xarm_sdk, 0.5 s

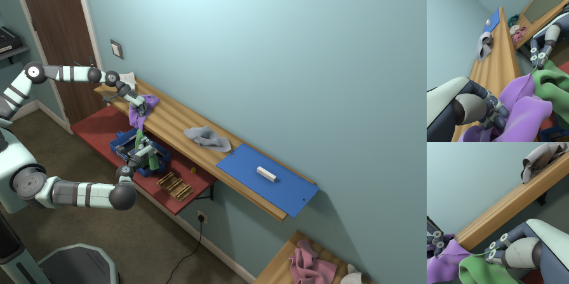R 540 -158 1092, 53 85 -1, 85 -53 0, 0, tips 13 37 105, 19 42 106, 2 40 106, -10 38 103. L 600 -62 1138, 7 -12 -99, -41 90 -14, 0, tips 9 -60 95, 16 -38 99, 5 -30 99, -9 -34 99. Base. Camera -49 -1132 2116, 53 50 -69, 69 -72 1
right.set_servo_cartesian([539.8, -157.7, 1091.7, 151.5, -89.6, 86.7])
right.set_gripper_position(0)
right.move_thumb(13.1, 37.3, 105.1)
right.move_index(18.6, 42.4, 105.6)
right.move_middle(2.5, 40.4, 106.4)
right.move_ring(-10.2, 37.8, 102.5)
left.set_servo_cartesian([600.2, -61.5, 1137.8, -171.7, 0.9, -155.1])
left.set_gripper_position(0)
left.move_thumb(8.7, -60.3, 95.0)
left.move_index(16.0, -37.9, 99.5)
left.move_middle(4.9, -30.3, 98.7)
left.move_ring(-9.1, -33.5, 99.4)
base.move(0.0, 0.0, 0.0)

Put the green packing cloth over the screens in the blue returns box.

right.set_servo_cartesian([536.6, -169.2, 1092.6, 230.7, -89.6, 7.4])
right.move_thumb(17.1, 72.6, 85.0)
right.move_index(14.9, 21.0, 94.8)
right.move_middle(4.9, 28.2, 99.0)
right.move_ring(-10.2, 38.5, 102.5)
left.set_servo_cartesian([601.6, -56.3, 1115.4, -173.0, -0.1, -154.8])
left.set_gripper_position(4)
left.move_thumb(16.5, -69.6, 87.9)
left.move_index(16.4, -31.3, 97.4)
left.move_middle(4.7, -31.2, 99.9)
left.move_ring(-9.5, -34.9, 100.6)
